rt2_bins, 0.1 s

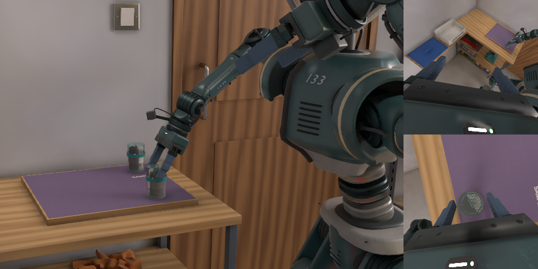R 366 -410 94, 47 9 -88, 18 -98 0, 72. L 340 363 498, 53 -61 -59, -76 -65 -2, 110. Base. Camera 653 1216 608, -24 -94 -24, -97 24 3

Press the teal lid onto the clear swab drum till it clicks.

0 128 128 136 128 128 128 89 128 128 128 128 128 128 0 128 128 128
